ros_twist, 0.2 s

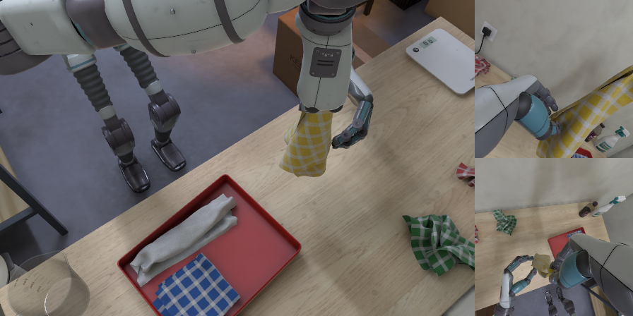R 789 129 1283, -44 43 -79, 56 -55 -62, 0, tips 20 51 153, 30 63 155, 5 64 155. L 797 188 1089, 36 -88 -31, -93 -38 0, 25, tips 22 -35 153, 30 -81 155, 6 -81 154. Base. Camera 1067 -233 1790, -41 29 -87, 58 81 0

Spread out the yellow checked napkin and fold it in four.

right_twist: {linear: {x: 0.000, y: 0.000, z: 0.000}, angular: {x: 0.00, y: 0.00, z: 0.00}}
right_gripper: {position: 0.000}
right_thumb: {thumb_x: 0.000, thumb_y: 0.000, thumb_z: 0.000}
right_index: {index_x: 0.000, index_y: 0.000, index_z: 0.000}
right_middle: {middle_x: 0.000, middle_y: 0.000, middle_z: 0.000}
left_twist: {linear: {x: 0.000, y: 0.000, z: 0.000}, angular: {x: 0.00, y: 0.00, z: 0.00}}
left_gripper: {position: 0.025}
left_thumb: {thumb_x: 0.000, thumb_y: 0.000, thumb_z: 0.000}
left_index: {index_x: 0.000, index_y: 0.000, index_z: 0.000}
left_middle: {middle_x: 0.000, middle_y: 0.000, middle_z: 0.000}
cmd_vel: {linear: {x: 0.000, y: 0.000}, angular: {z: 0.00}}
